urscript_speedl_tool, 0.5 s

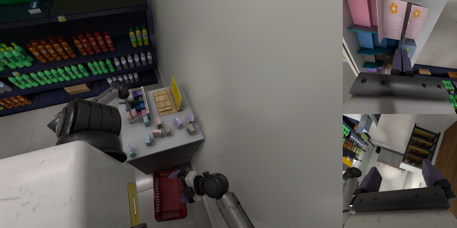R 29 654 16, -74 68 -1, 41 44 -80, 94. L -297 777 521, 0 100 -1, -96 0 -28, 1. Base. Head 74 60. Camera 895, 0 87 50, 100 0 0

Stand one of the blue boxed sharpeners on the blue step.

speedl(in_tool([0.000, 0.000, 0.000, 0.00, 0.00, 0.00]), a=5) # right
rq_move(0) # right
speedl(in_tool([0.000, 0.000, 0.029, 0.00, 0.00, 0.00]), a=5) # left
rq_move(196) # left
set_base([0.000, 0.000, 0.000])
set_head([0.00, 0.00])
